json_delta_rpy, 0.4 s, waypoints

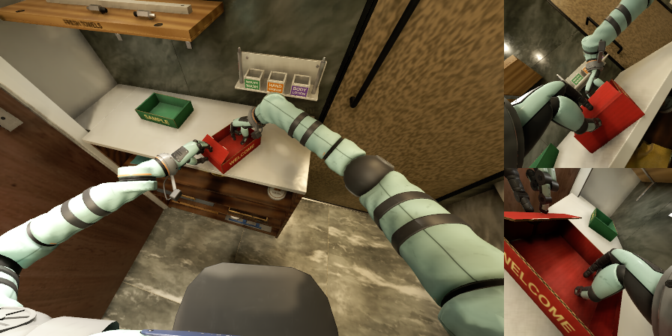R 597 89 816, -10 15 -98, 51 85 8, 12, tips 12 22 104, 13 57 106, 5 37 63. L 493 172 859, 50 -37 -78, -63 46 -62, 10, tips 13 -22 104, 13 -54 105, 5 -37 62. Base. Camera 175 7 1284, 54 4 -84, 6 -100 -1

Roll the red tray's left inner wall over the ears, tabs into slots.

{"right": {"position": {"x": -0.2, "y": -1.2, "z": -8.9}, "rotation": {"roll": 0.3, "pitch": 0.2, "yaw": 0.0}, "grip": 0.26, "thumb": {"thumb_x": -0.7, "thumb_y": -8.5, "thumb_z": 1.2}, "index": {"index_x": -0.1, "index_y": 0.1, "index_z": 0.0}, "middle": {"middle_x": -0.1, "middle_y": 0.0, "middle_z": 0.3}}, "left": {"position": {"x": 8.7, "y": -5.1, "z": -10.7}, "rotation": {"roll": 8.6, "pitch": 12.2, "yaw": 0.4}, "grip": 0.15, "thumb": {"thumb_x": -0.4, "thumb_y": 0.7, "thumb_z": 0.5}, "index": {"index_x": -1.0, "index_y": -5.0, "index_z": 1.0}, "middle": {"middle_x": -0.1, "middle_y": -0.8, "middle_z": 0.1}}, "base": {"forward": 0.1, "left": -0.2, "turn_left": 0.0}}
